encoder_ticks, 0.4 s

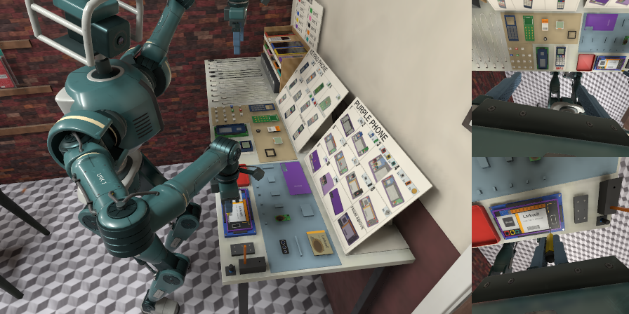R joints 100 51 -103 119 -86 83 -129, 392 -194 98, 0 0 -100, 27 -96 0, 13. L joints 155 45 -123 93 -47 106 -139, 381 263 401, 0 0 -100, 0 -100 0, 110. Torso joints 387. Base. Camera 488 -760 776, -9 75 -65, 99 11 -2
3189,2634,880,3401,1066,2991,578,13,3812,2565,650,3109,1511,3255,465,110,387,0,0,2048

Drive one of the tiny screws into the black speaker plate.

3179,2634,886,3403,1057,2992,242,0,3812,2565,650,3109,1511,3255,465,110,387,0,0,2048
